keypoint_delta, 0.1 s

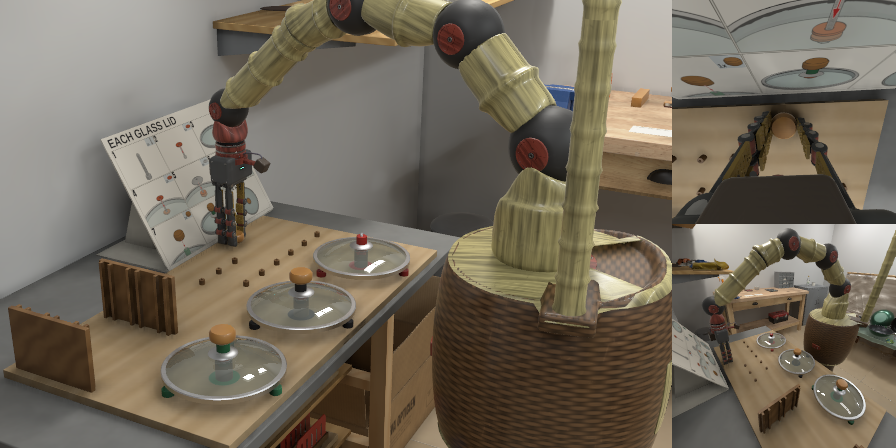R -217 733 1814, 1 100 0, 46 0 89, 40. Base. Camera 772, 0 37 93, 100 -1 0

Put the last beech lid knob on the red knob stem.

R509479496507500505495500495 B500500500
